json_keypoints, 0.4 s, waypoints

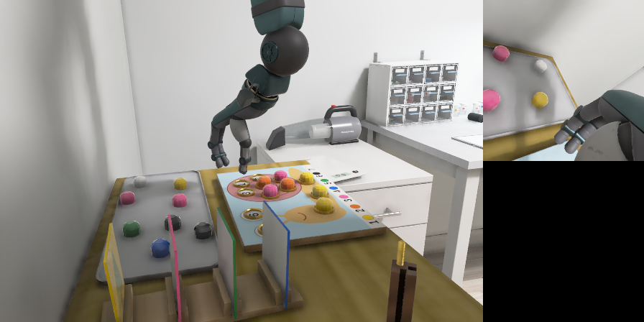R 394 -265 864, 1 -1 -100, 76 -65 2, 41, tips 15 19 125, 21 75 125, 4 76 125. Camera 323 413 1085, 7 -95 -30, -100 -7 -4
{"arm": {"points": [393.0, -263.4, 983.7, 371.0, -244.9, 863.2, 417.8, -284.6, 864.2], "thumb": [14.9, 18.8, 125.0], "index": [21.5, 75.0, 125.1], "middle": [3.6, 75.6, 125.4]}}

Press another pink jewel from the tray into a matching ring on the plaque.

{"arm": {"points": [478.4, -209.4, 973.6, 453.4, -196.0, 853.1, 507.4, -225.4, 854.3], "thumb": [15.5, 18.3, 124.4], "index": [21.5, 75.1, 125.0], "middle": [3.7, 75.9, 125.4]}}
